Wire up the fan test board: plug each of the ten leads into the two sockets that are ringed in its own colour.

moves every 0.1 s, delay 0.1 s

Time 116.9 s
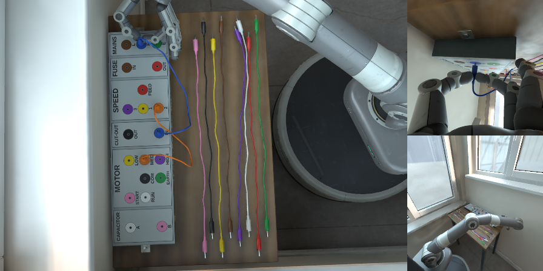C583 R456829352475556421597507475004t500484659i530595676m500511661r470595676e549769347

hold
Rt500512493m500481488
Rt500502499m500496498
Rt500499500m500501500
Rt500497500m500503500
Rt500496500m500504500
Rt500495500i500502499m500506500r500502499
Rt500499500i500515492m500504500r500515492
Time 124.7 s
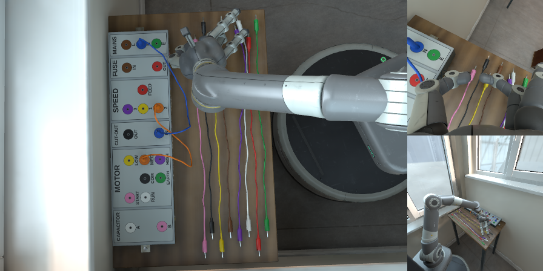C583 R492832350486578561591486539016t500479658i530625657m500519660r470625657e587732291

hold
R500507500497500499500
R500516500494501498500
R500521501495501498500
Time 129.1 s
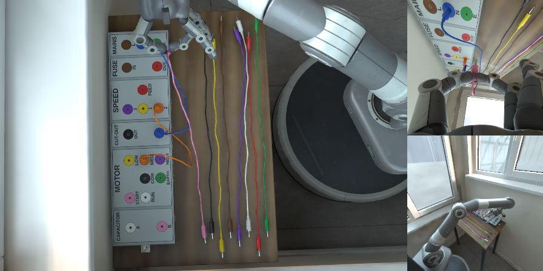C583 R475805336502578438599507511004t500484659i530602673m500511660r470602673e560749327

R499502455482503495500t500517488i500499501r500498501
R501501448490501497500i500498501m500476484r500497502
R502500444496500499500i500496502m500478486r500496502
R502500443t500515489i500494503m500480487r500495502
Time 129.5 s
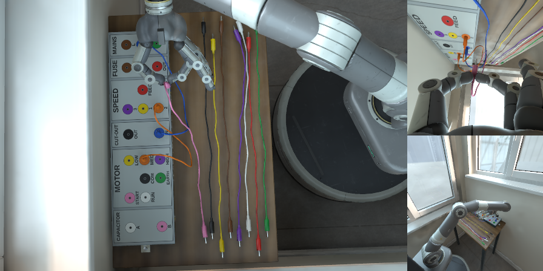C583 R475805315504563422600503508003t500484659i530600674m500511660r470600674e558750325

R502500444t500512491i500494503m500485491r500495502
R502500444t500512492i500495502m500485492r500495502e513488474
R502500442t500511493m500487493
R502499443t500513491i500499500m500485491r500499501
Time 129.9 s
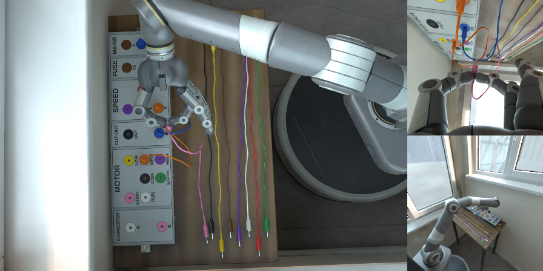C583 R476805290504562422600503508003t500484659i530594677m500511660r470594676e563744312

R501500444t500512492r500499500
R502499445
R502500445t500514490i500501500m500482489r500501500
R502500444t500516490m500478486
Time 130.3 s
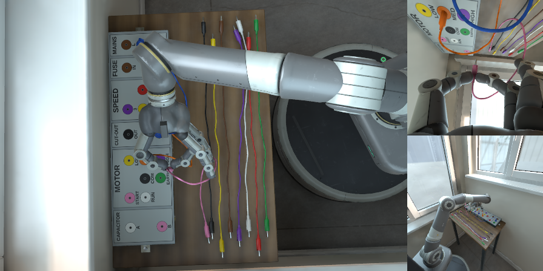C583 R477805265505562422600502508003t500484659i530593677m500511660r470593677e568741301

R501499444t500518488m500475483
R495498446t500520487m500473481
R488500452t500521485m500472480
R483508467t500522485
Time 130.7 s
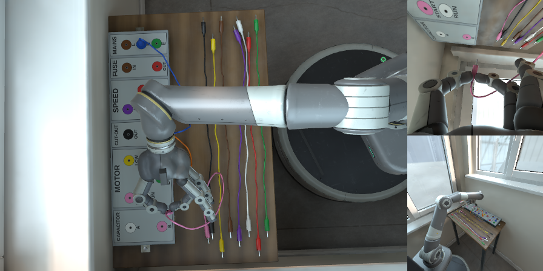C583 R476805240505563422600502508003t500483660i530594677m500509659r470595677e570742292

R482516481t500522484
R487524493
R495529499
R500528501t500521485m500474482
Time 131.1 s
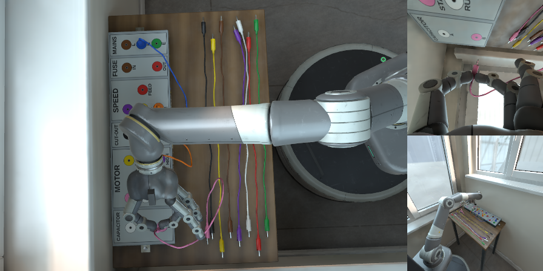C583 R469813232505563422600502508002t500483661i530594677m500509659r470595677e563749287

R500526501t500518488i500497501m500478487r500498500
R500522501t500515491i500494502m500483491r500496501
R500517501t500513492i500497501m500486493r500497501
R500509500i500501500
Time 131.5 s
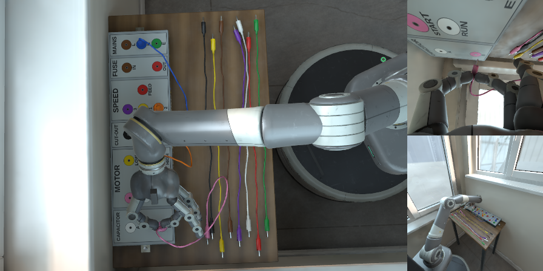C583 R469825233504562422600503508002t500484661i530590678m500510660r470592677e560751286

Ri500503499r500501499
hold
Ri500502499r500503499
hold
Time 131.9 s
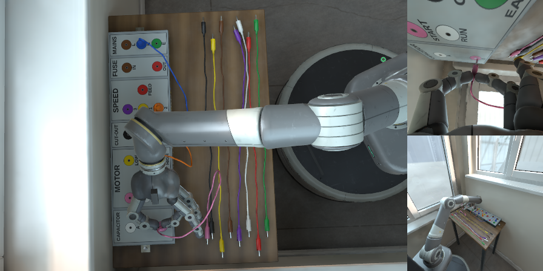C583 R469825233504562422600503508002t500484661i530593677m500510660r470593677e560752286

hold
hold
hold
hold
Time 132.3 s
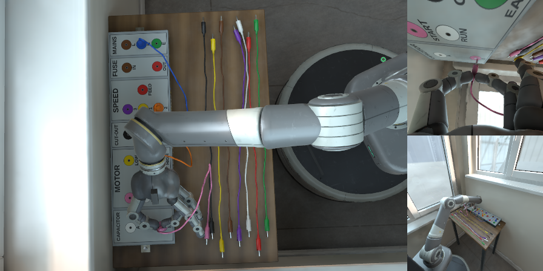C583 R469825233504562422600503508002t500484661i530594676m500510660r470595677e560752286

hold
R499500501500500503500
R498500502499500506500t500512492m500487493
R500501502499500507500
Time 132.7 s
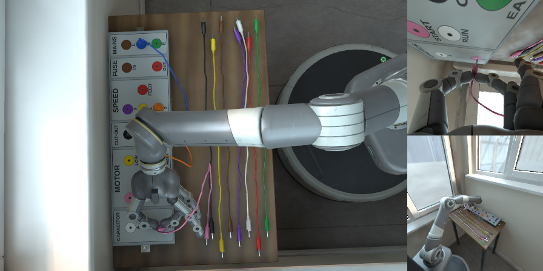C583 R469826233502562422600506508003t500484661i530594676m500510660r470594677e561751286

R502502501499500507500t500511492
R502502500t500511493
R501502500m500488493
R500503500
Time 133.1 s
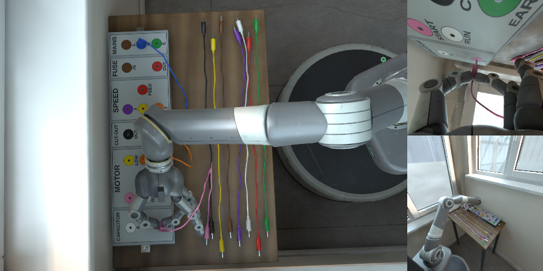C583 R469826233498561421599513508003t500484661i530594676m500510660r470594677e563749286

R500503500
hold
R500502500t500512492m500486492
Rt500514491m500484490
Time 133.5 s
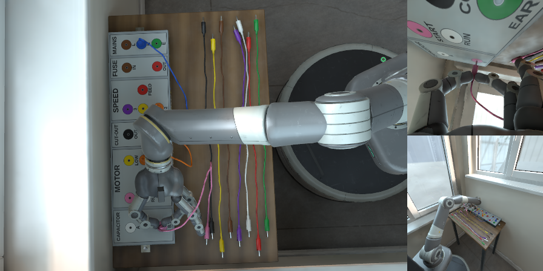C583 R469827233498561421599513508003t500484661i530594676m500510660r470594677e563749286

Rt500515490m500482489
R500502500t500517488m500479486
R500503500t500518488m500477485
R501504500
R501505500t500518487
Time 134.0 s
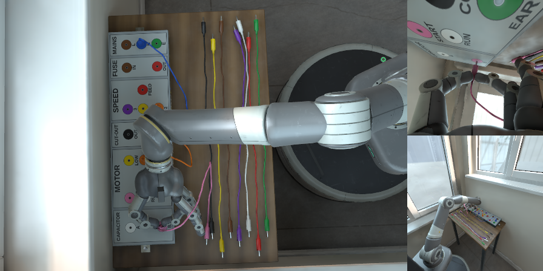C583 R469827233498561421599514508002t500484661i530594676m500510660r470594677e563749286

R501506500
R501506500
R501504500
hold
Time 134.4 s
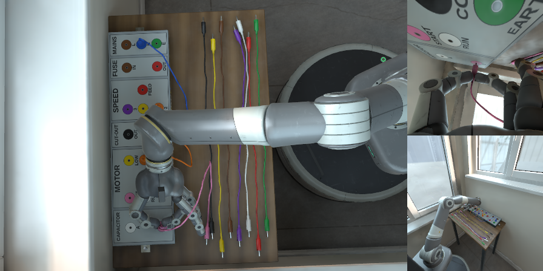C583 R470828233498561421599513508003t500484661i530594676m500510660r470594677e563749286

hold
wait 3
R500500500
hold
hold
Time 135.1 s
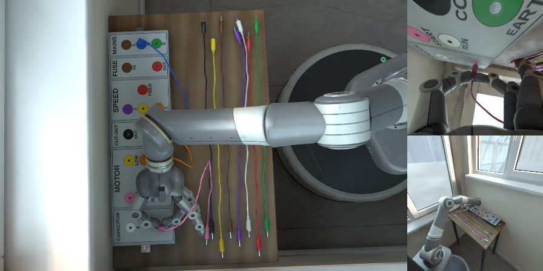C583 R470828233498561421599513508003t500484661i530594676m500510660r470594677e563749286

hold
Rt500517489m500479487
Rt500508496m500490495
Rt500499500m500500501
Rt500498500m500502500
Rt500497500m500503500
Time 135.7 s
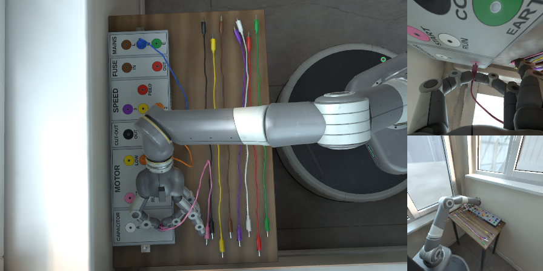C583 R470828233498561421599513508003t500483661i530594676m500510661r470594677e563749286

Rt500495500m500505500
Rt500496499i500511494m500506500r500511494
Rt500499498i500517491r500519490
Rt500501498i500517491r500523485
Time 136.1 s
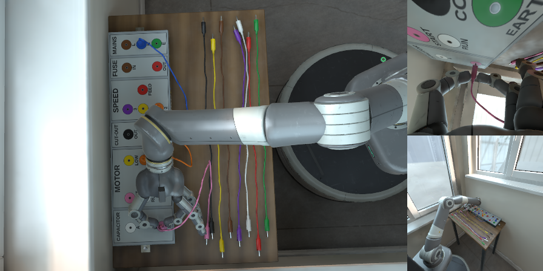C583 R470828233498561421599513508013t500479660i530602672m500516660r470604672e563749286

Rt500502498i500516490
Ri500514489
R500500499502500497500i500511491r500505496
R500500497505500492500i500508494r500506495
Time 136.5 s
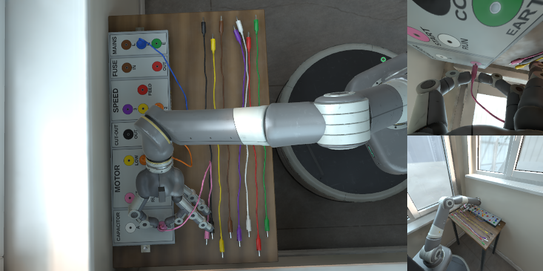C583 R470828233498562421599513508013t500481659i530619662m500517660r470614666e563749286

R500499496506500488500
R500498496506500487500r500505496
R499497496507500488500r500505496
R499497496507500488500r500505496
